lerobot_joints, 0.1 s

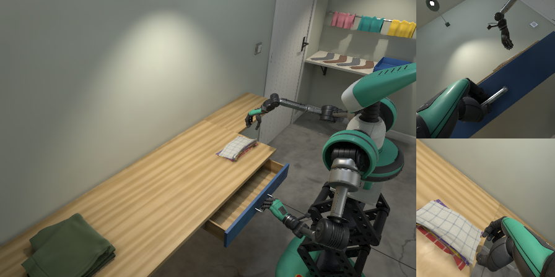R joints 58 29 -47 86 38 -75 37, 619 -126 976, -1 8 -100, 100 5 -1, 36, tips 15 21 124, 21 72 125, 4 73 125, -12 73 121, -28 75 109. L joints -18 54 -48 101 -114 -58 147, 325 208 772, 80 -19 -57, -55 14 -82, 0, tips 16 -43 124, 23 -55 126, 5 -49 123, -13 -49 122, -28 -52 109. Torso joints 305. Base. Camera -80 1282 1924, 49 -67 -56, -80 -60 1
{"right_j1.pos": 58.0, "right_j2.pos": 29.5, "right_j3.pos": -47.4, "right_j4.pos": 86.1, "right_j5.pos": 38.0, "right_j6.pos": -75.5, "right_j7.pos": 37.4, "right_grip.pos": 38, "right_thumb_x.pos": 14.8, "right_thumb_y.pos": 21.3, "right_thumb_z.pos": 124.2, "right_index_x.pos": 21.0, "right_index_y.pos": 72.5, "right_index_z.pos": 125.4, "right_middle_x.pos": 3.8, "right_middle_y.pos": 72.6, "right_middle_z.pos": 125.3, "right_ring_x.pos": -12.4, "right_ring_y.pos": 72.8, "right_ring_z.pos": 121.4, "right_little_x.pos": -28.0, "right_little_y.pos": 74.7, "right_little_z.pos": 109.0, "left_j1.pos": -18.4, "left_j2.pos": 54.0, "left_j3.pos": -47.6, "left_j4.pos": 101.2, "left_j5.pos": -113.5, "left_j6.pos": -57.9, "left_j7.pos": 146.5, "left_grip.pos": 0, "left_thumb_x.pos": 16.5, "left_thumb_y.pos": -43.1, "left_thumb_z.pos": 123.5, "left_index_x.pos": 22.6, "left_index_y.pos": -54.8, "left_index_z.pos": 126.1, "left_middle_x.pos": 4.8, "left_middle_y.pos": -48.6, "left_middle_z.pos": 122.8, "left_ring_x.pos": -12.7, "left_ring_y.pos": -48.6, "left_ring_z.pos": 121.7, "left_little_x.pos": -28.1, "left_little_y.pos": -52.0, "left_little_z.pos": 109.3, "t1.pos": 304.5, "forward.pos": 0.0, "left.pos": 0.0, "turn_left.pos": 0.0}

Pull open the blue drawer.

{"right_j1.pos": 57.9, "right_j2.pos": 29.7, "right_j3.pos": -47.3, "right_j4.pos": 86.5, "right_j5.pos": 38.1, "right_j6.pos": -75.5, "right_j7.pos": 37.5, "right_grip.pos": 38, "right_thumb_x.pos": 14.8, "right_thumb_y.pos": 21.7, "right_thumb_z.pos": 124.3, "right_index_x.pos": 21.5, "right_index_y.pos": 72.4, "right_index_z.pos": 125.4, "right_middle_x.pos": 3.9, "right_middle_y.pos": 72.0, "right_middle_z.pos": 125.4, "right_ring_x.pos": -12.3, "right_ring_y.pos": 72.7, "right_ring_z.pos": 121.1, "right_little_x.pos": -27.8, "right_little_y.pos": 74.2, "right_little_z.pos": 109.4, "left_j1.pos": -20.4, "left_j2.pos": 54.7, "left_j3.pos": -48.1, "left_j4.pos": 102.6, "left_j5.pos": -114.2, "left_j6.pos": -59.9, "left_j7.pos": 145.6, "left_grip.pos": 0, "left_thumb_x.pos": 19.6, "left_thumb_y.pos": -75.2, "left_thumb_z.pos": 106.3, "left_index_x.pos": 19.4, "left_index_y.pos": -33.9, "left_index_z.pos": 116.3, "left_middle_x.pos": 5.1, "left_middle_y.pos": -45.5, "left_middle_z.pos": 121.0, "left_ring_x.pos": -12.7, "left_ring_y.pos": -48.5, "left_ring_z.pos": 121.7, "left_little_x.pos": -26.5, "left_little_y.pos": -49.4, "left_little_z.pos": 108.7, "t1.pos": 304.7, "forward.pos": 0.0, "left.pos": 0.0, "turn_left.pos": 0.0}
